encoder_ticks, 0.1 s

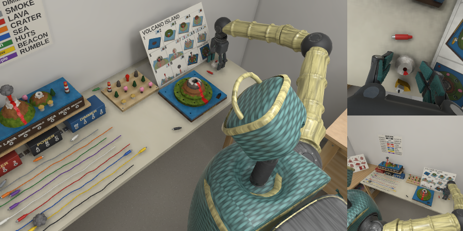R joints 112 53 48 76 110 71 -83, 839 -530 28, -1 0 -100, 99 14 -1, 68. Torso joints 579. Base. Camera -184 469 1204, 52 -39 -76, -53 -85 6
3324,2646,2590,2918,3297,2852,1109,68,579,0,0,2048

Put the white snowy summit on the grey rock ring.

3325,2647,2589,2923,3293,2845,1113,42,579,0,0,2048
